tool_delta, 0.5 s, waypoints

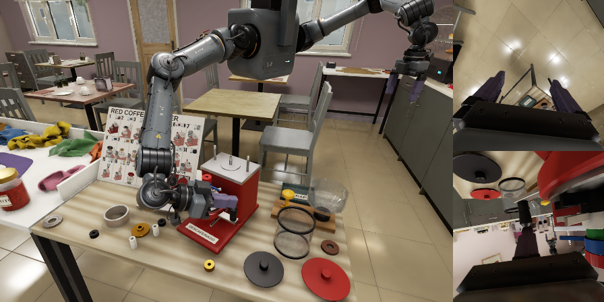R 18 426 509, 90 33 30, -31 -1 95, 0. L 670 231 914, 0 100 0, 23 0 -97, 94. Base. Camera 1344, 0 47 88, 100 -1 0

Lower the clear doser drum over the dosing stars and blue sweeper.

R492500497500501500534 L500501500 B500500500
